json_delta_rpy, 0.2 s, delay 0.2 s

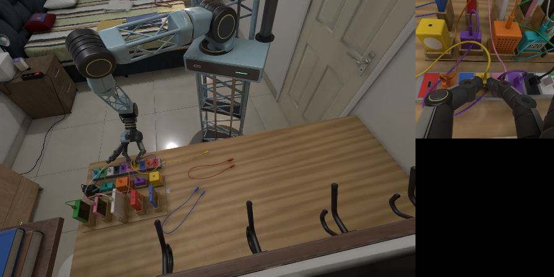R 524 -341 68, 71 28 -65, 41 -91 6, 1, tips 0 -14 175, 30 126 156, 0 11 178, -30 126 155. Camera 904 253 1016, -54 -21 -81, -31 95 -4

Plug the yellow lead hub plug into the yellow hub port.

{"arm": {"position": {"x": 1.2, "y": 0.3, "z": 0.0}, "grip": 0.00}}
